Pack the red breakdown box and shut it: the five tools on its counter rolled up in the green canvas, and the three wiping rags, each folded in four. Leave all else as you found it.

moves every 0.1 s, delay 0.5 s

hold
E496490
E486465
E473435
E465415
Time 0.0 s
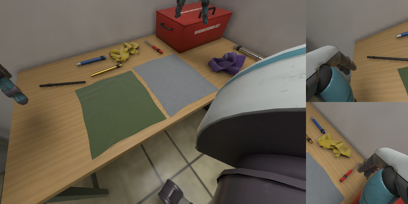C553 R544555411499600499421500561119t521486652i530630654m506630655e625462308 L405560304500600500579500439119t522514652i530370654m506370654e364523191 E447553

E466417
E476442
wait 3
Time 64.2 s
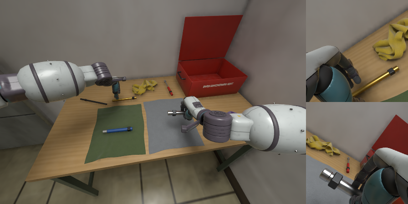C546 R542628350497593537494462592016t522540653i529576654m506576654e658568279 L442634397501600499516499401033t521469653i530415654m506415654e368553290 E488545

hold
hold
hold
hold
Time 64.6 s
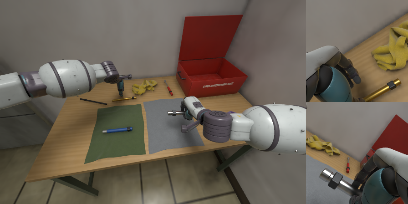C546 R542628350497593537494462592016t522540653i529576654m506576654e658568279 L446638408500600499518499402033t521469653i530415654m506415654e376556297 E488545

R490500498501500500500
R479500497502499500500
R465501494502498500500e477523527 L500501500
R458502493503497500500e470528532
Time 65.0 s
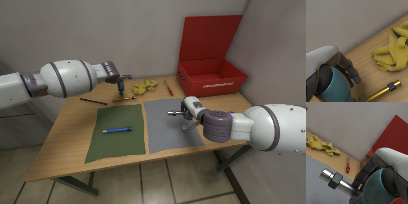C546 R542627350497593537494462592016t522540653i529576654m506576654e658568279 L446638408500600500518500402033t521469653i530415654m506415654e377556297 E488545

R453502491503497500500e465532535 L500502500
R453503490503497500500e462535532
R453502491504497500500e459533530 L500500500
R453505490504498501500e457532529 L500501500
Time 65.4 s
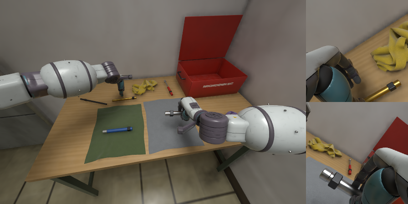C546 R537628349497592539493461592016t522540653i529576654m506576654e655571282 L446638408500600500518500402033t521469653i530415654m506415654e376556297 E488545

R454506491503498501500 L500504500
R453506491503498501500 L500503500
R454506491503498500500e452530521 L500502500
R454506490503499500500e450528520 L500502500
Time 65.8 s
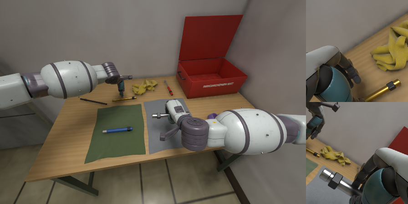C546 R519628346495590542489457590016t522540653i529576654m506576654e643583294 L446639408500600500518500402033t521469653i530415654m506415654e377557297 E488545

R456505491503499501500e452524517 L500503500
R458506491503500501500e454523514 L500503500
R462506492503500501500e457520511 L501503499
R464506493503500500500e459518508 L501502500
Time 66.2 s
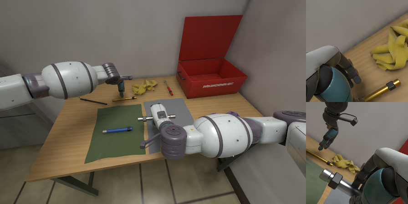C546 R500631342493588546487453587016t522540653i529576654m506576654e625596305 L446640408500600500518500402033t521469653i530415654m506415654e377557297 E488545

R466507493503500500500e462516506 L501503499
R466506493e462514505 L501503499
R466507493502499501500e463514504 L502504499
R466508493503499501500e464513503 L502504500
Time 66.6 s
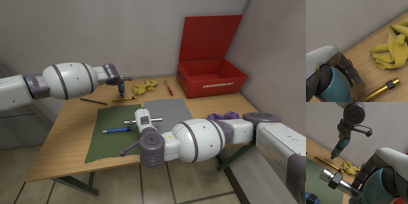C546 R483633339492586550487449585016t522540653i529576654m506576654e606607312 L446642408500600500518500402033t521469653i530415654m506415654e377558297 E488545

R466510493e464513501 L502505499
R467510493502500501500e464511499 L502505499t500499500i500501500m500501500
R469514493502500501500e467512497 L502508499
R472517494502500500500e472511496 L502512499
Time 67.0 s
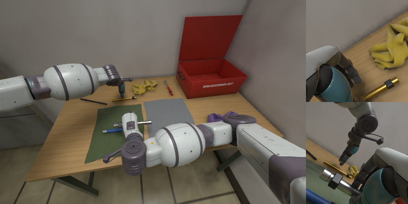C546 R469636337492585553487447584016t522540653i529576654m506576654e590614315 L447643408500600500518500402033t521469653i530415654m506415654e377558297 E488545

R481517496e482509495 L501512500
R490514498e492506496 L501511500
R497512499e499504497 L500511500
R498510500 L500511500
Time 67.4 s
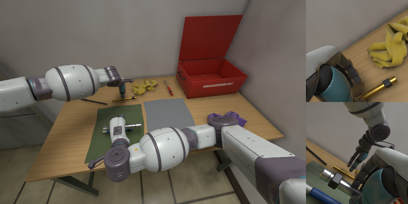C546 R455640334491583556487444582016t522540653i529576654m506576654e576619316 L448645408500600500518500402032t521469653i530415654m506415654e378559298 E488545

R499510500 L500511501
R499510500 L500512500
R499509500 L500510500
R499506500 L500506500
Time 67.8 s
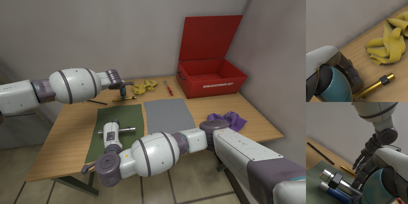C546 R448646333492582557487443581016t522540653i529576654m506576654e567622314 L448650408500600500518500402032t521468653i530416654m506416654e379561298 E488545

R500503500 L500504500
Lt501500500
hold
hold
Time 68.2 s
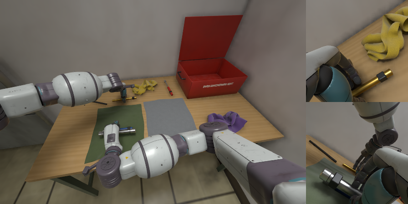C546 R448650333492582557487443581016t522540653i529576654m506576654e567624313 L448654408500600500518500402031t521468653i530416654m506416654e380564298 E488545

Rt502522493i500486496m500493497 Lt501498500m500502500
R500500500t501507498i500495499m500497499 Lt501495500i500504500m500505500
Rt500499500i500501500m500501500 Lm500505500
Lt501494500i500504500m500505500
R500500501m500501500 Lt501494500i500504501m500501500
